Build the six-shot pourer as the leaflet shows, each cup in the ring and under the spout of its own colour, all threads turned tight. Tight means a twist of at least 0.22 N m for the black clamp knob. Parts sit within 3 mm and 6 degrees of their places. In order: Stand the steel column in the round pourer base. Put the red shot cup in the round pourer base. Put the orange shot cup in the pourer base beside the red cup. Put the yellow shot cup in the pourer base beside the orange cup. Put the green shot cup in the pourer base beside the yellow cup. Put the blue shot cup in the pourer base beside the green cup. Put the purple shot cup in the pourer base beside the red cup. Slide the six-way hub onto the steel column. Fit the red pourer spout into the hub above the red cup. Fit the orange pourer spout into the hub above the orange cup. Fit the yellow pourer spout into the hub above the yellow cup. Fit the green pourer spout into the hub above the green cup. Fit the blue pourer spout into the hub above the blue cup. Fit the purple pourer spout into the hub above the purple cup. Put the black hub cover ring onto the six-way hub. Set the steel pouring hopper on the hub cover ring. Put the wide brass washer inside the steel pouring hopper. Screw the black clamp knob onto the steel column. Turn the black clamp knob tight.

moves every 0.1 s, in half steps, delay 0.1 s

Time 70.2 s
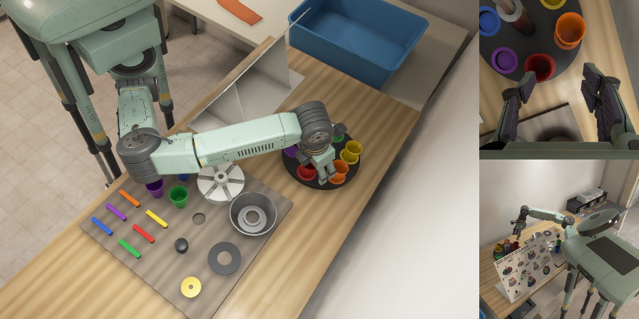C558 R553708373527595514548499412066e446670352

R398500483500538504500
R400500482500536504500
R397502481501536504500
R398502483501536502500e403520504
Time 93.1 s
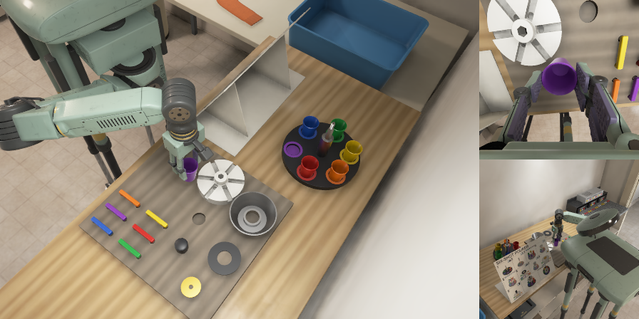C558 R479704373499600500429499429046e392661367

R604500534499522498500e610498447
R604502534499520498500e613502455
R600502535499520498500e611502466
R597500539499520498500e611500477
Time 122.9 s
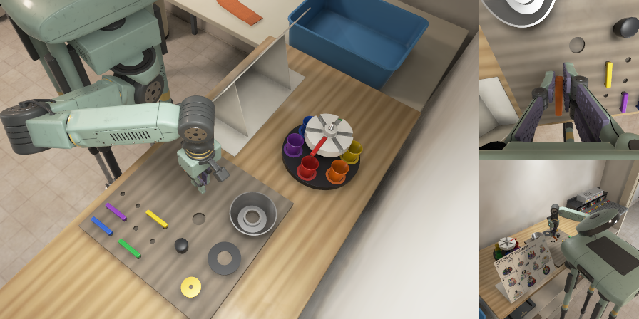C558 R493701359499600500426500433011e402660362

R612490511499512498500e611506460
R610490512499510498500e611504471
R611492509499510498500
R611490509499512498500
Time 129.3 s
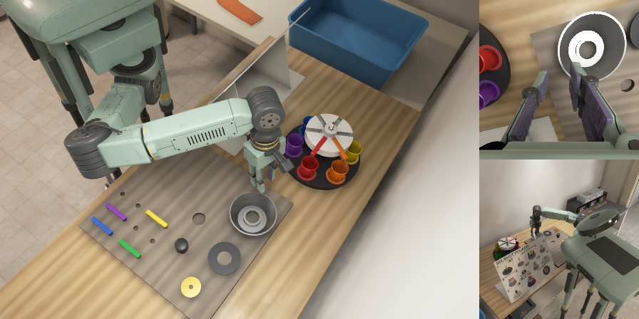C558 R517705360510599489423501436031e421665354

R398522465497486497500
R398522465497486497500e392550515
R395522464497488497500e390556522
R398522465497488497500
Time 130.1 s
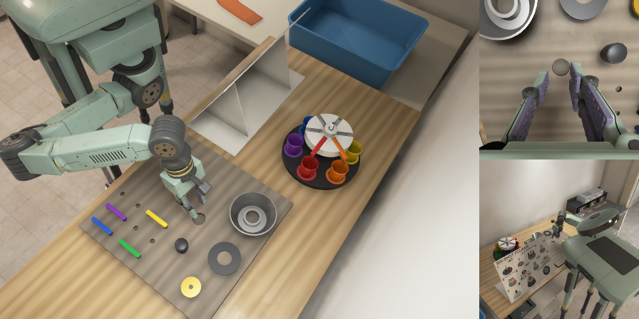C558 R474714346519597486437501422031e377688367

R430516476497492499500e440524550
R445512481e454496546
R460508486498498501500e468496534
R478504494e485502517
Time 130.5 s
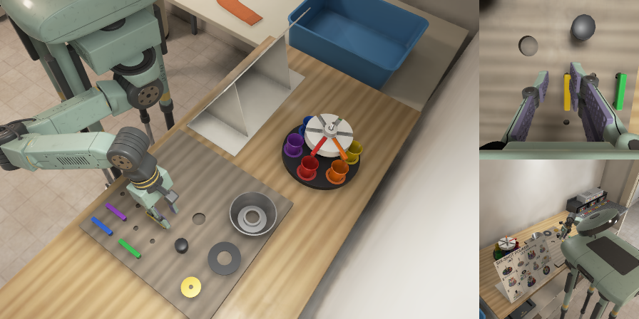C558 R460717342521597485441500420031e366691376

Re494498507
hold
hold
R503510497
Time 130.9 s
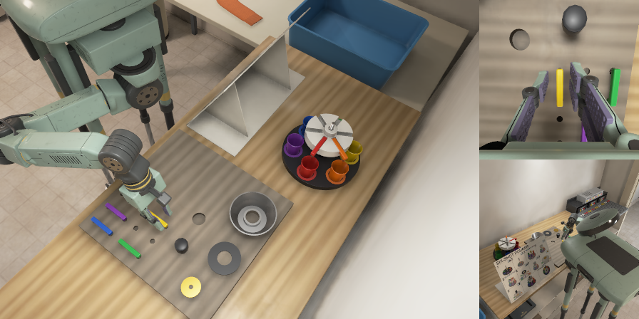C558 R458717341521597484441500419031e366691377

R505520496
R507530495500498500500
R508534493
R506530493
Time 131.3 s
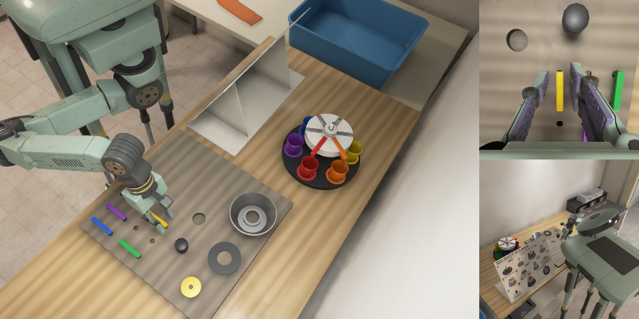C558 R460723340521597485442500419031e366694377

R505522496500500500476
R502510499
R502506499
hold
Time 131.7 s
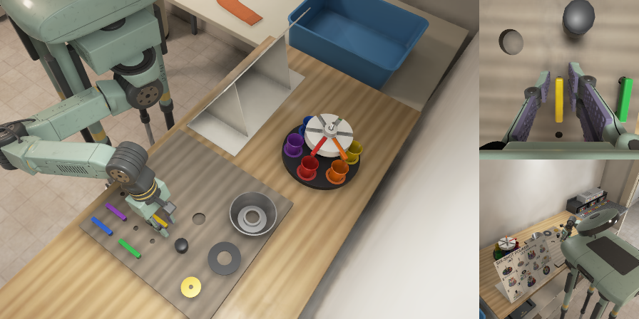C558 R460726339521597485442500419019e366695376

hold
hold
R500488500
R503472501
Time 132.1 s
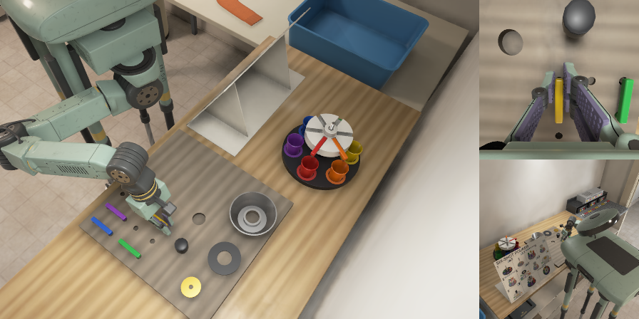C558 R460726339521597485442500419012e366695376

R515450505500498500500
R532436509500496500500
R559434513500494500500
R583444519500492500500
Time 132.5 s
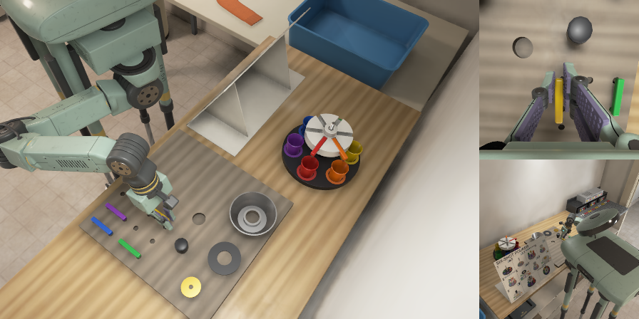C558 R465715341521597485443500418011e372686372

R598454523500490500500
R603464526500490500500
R602472524500490500500
R603476526499490498500
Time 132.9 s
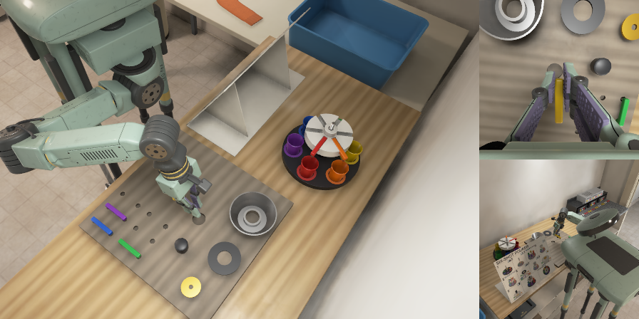C558 R487705346521597487450499414011e390676361

R607478526499488498500
R605480525499490498500
R607480526499490498500
R607482526499490498500
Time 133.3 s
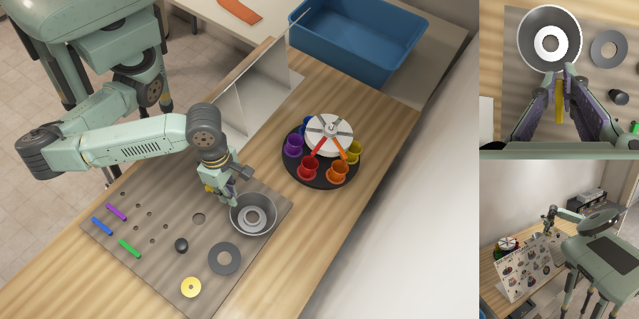C558 R507702351522597488455500410011e410669355

R607482526499490498500e604484484
R607482524499490498500
R604482523499490498500
R605480525499490498500
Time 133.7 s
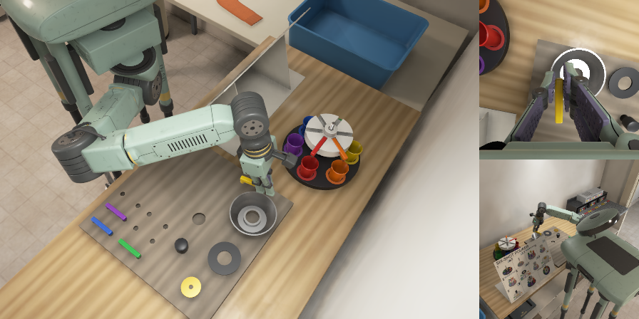C558 R532697356523597491463500407011e432665353

R605480527499490498500e608502506
R605482527499490498500e613516509
R604484523499490498500e609510519
R604482523499490498500
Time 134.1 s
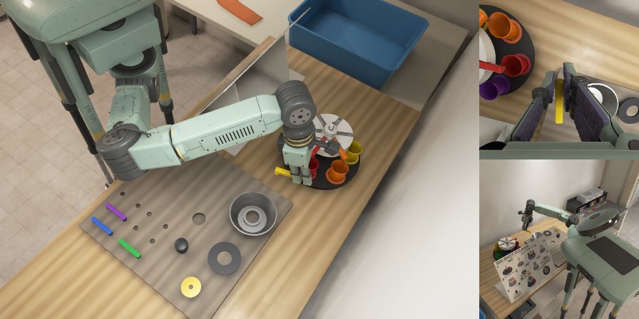C558 R551694361524597492469500405011e456665356

R604480527499490498500
R601482533499490498500
R599480542499490498500
R591480554497490497500
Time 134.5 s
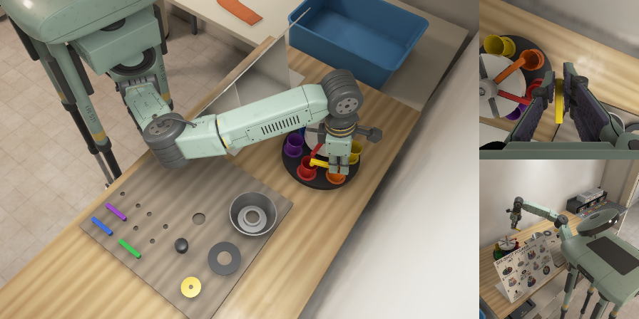C558 R573690368524597495476501403011e477664366

R576480571497490497500
R561480583499492498500
R546488594499490498500
R532502595499490498500
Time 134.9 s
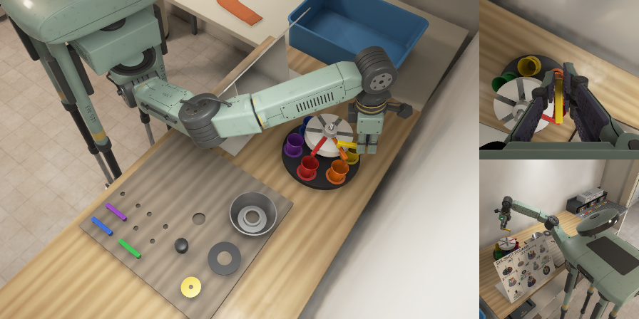C558 R588685383525597496483500401011e491661379

R521526580500492500500
R513546553
R507548527502498499500
R502534510
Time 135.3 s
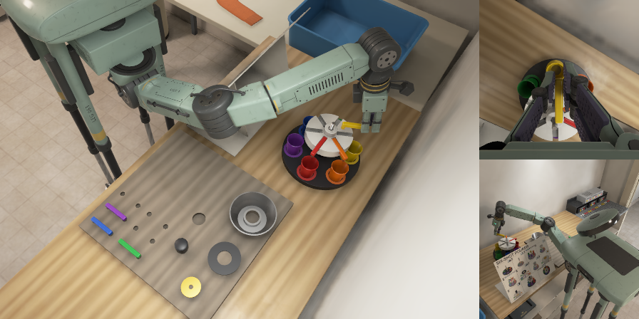C558 R592692398525597496487499401011e494664380

R498518501
hold
hold
hold
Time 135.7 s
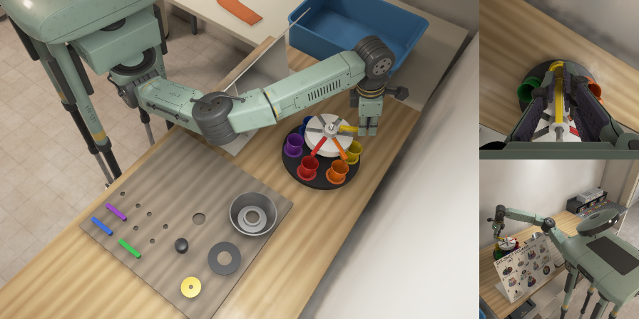C558 R592695398526597497488500401011e494665379

R500500500
R498506501499498503500
R498510501
R498512501
R500512500
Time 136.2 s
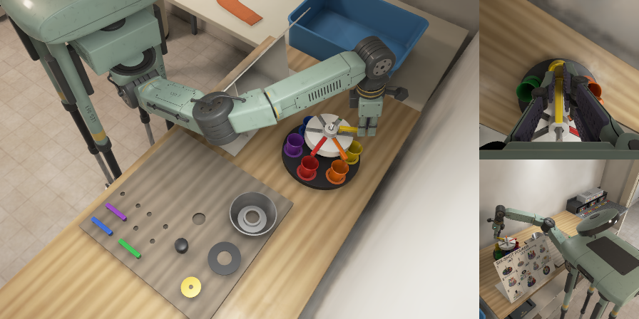C558 R592697399525597497489500401011e494666379

R500512500
R500512500
R500512500
R500512500
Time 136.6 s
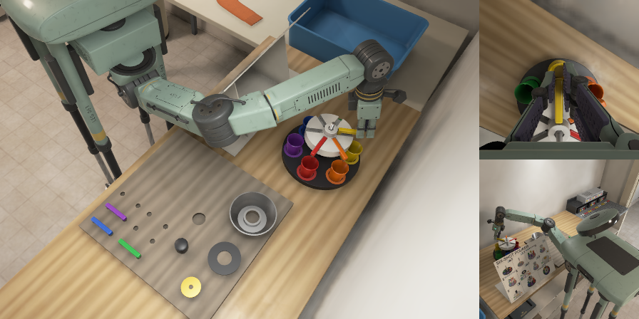C558 R592699399525597497489500401011e493667378

R500512500
R499514498
R499512498
R500512500
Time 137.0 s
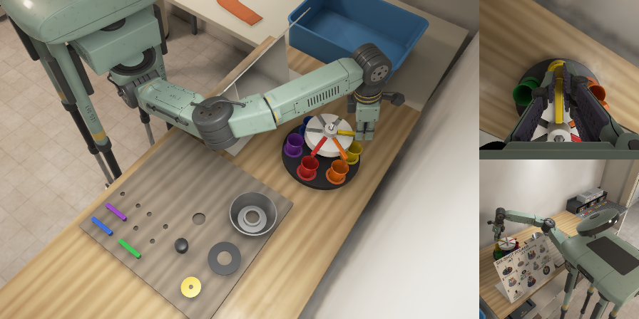C558 R592702398525597497489500401011e493668377

hold
R500504500
hold
hold
R500500500500500500513
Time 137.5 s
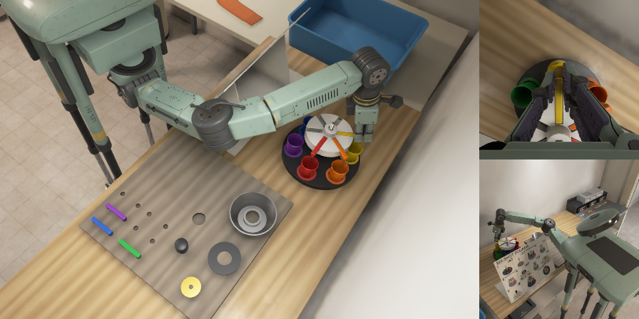C558 R592703399525597497489500401011e493669376

hold
hold
hold
R500498500
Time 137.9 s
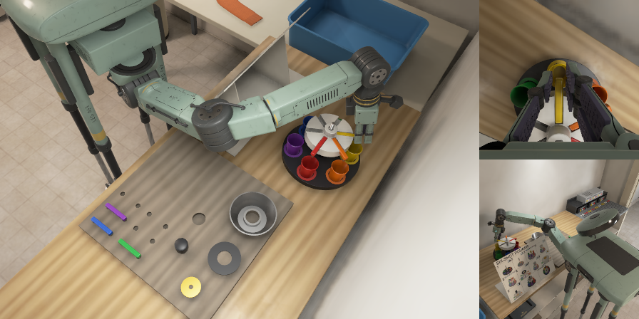C558 R592703399525597497489500401024e493669376

R498490501
R494476500
R482452499
R468430496500504500506
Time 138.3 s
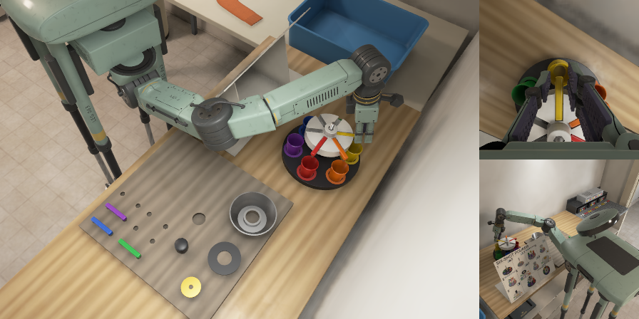C558 R591700399525597497489500401025e492666377

R444430484500506500500
R423444470500508500500
R409472457501510502500e425488448
R405496450501510502500
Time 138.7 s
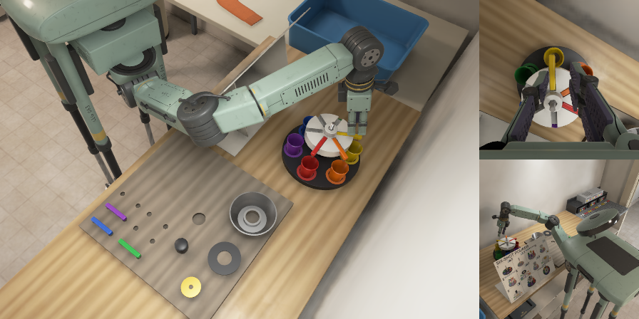C558 R575686393525597495483499401031e480660370

R403516446501510502500
R400522445501510502500
R400526445501510502500
R403526446501510502500
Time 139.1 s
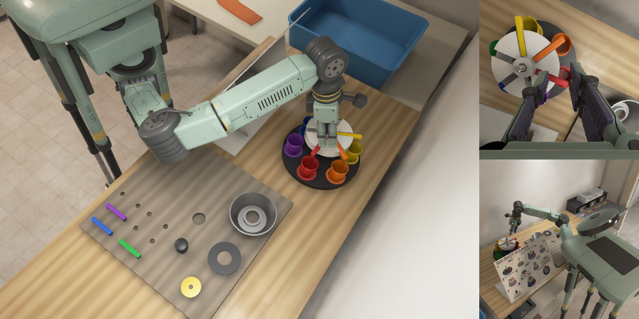C558 R555690382525597493476499403031e460662359

R400526445503510501500
R400526445503510501500e401530468
R400526445501510502500e402534475
R402526444501510502500
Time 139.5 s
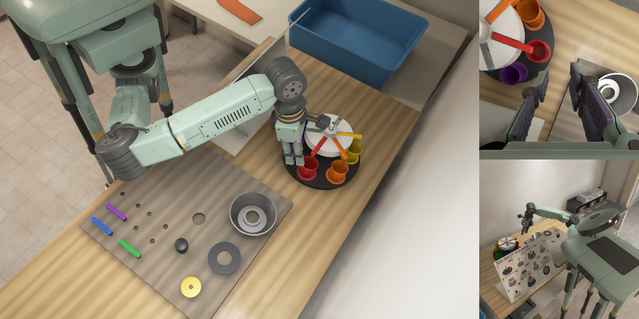C558 R537694372525597492470500405031e438668352

R403524446501510502500
R403524446501510502500
R400526445501510502500
R402526444501510502500
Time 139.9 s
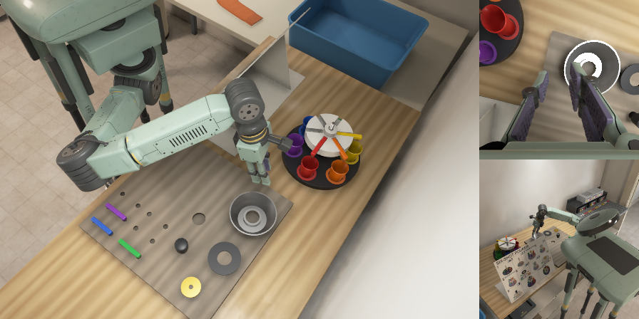C558 R517699361524596490463500407031e417674351

R403524446501510502500
R403522446501510502500e400516529
R404524448501510502500e397508539
R403524446500510500500
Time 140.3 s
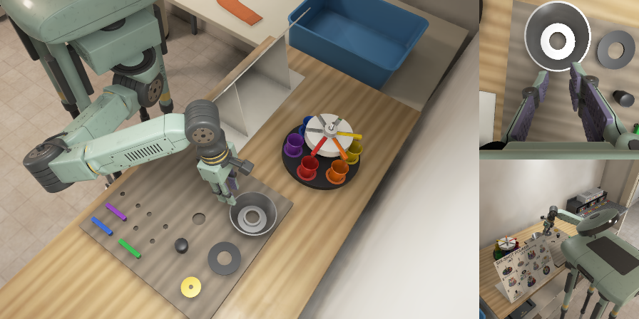C558 R494705348523597489456500410031e396679357

R403524446500510500500
R403524446501510502500
R406522447499510503500
R406522447498510501500
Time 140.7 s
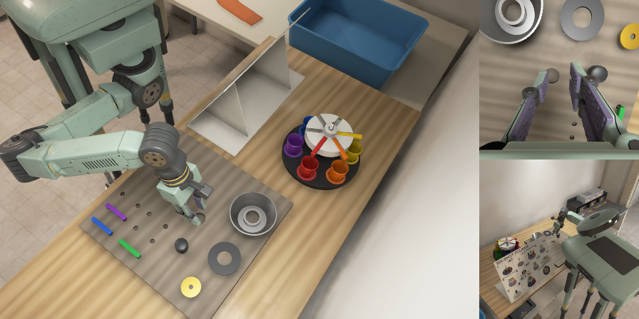C558 R476709339523597488450500413031e379687365

R403524446500510500500
R403524446501510502500e443510551
R414522452501510502500e451494550
R428516460498508501500e462496541
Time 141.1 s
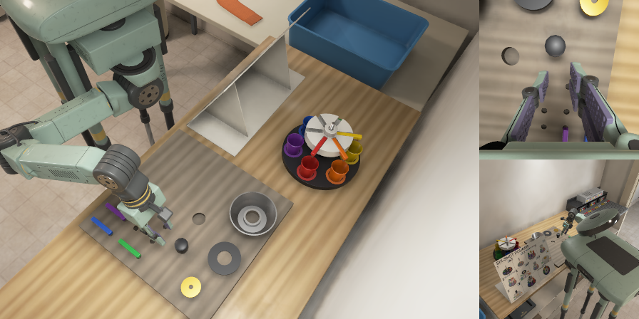C558 R454715326522597486443501418031e368690375

R442514469498504501500e474510527
R454512475
R472508483501502502500
R488502492
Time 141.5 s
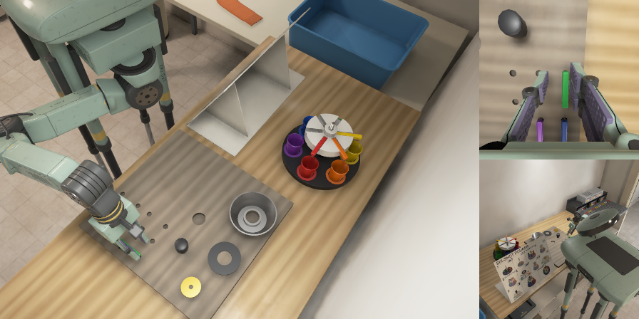C558 R444717321521597485442500419031e364692380

hold
hold
R502510499
R506520498
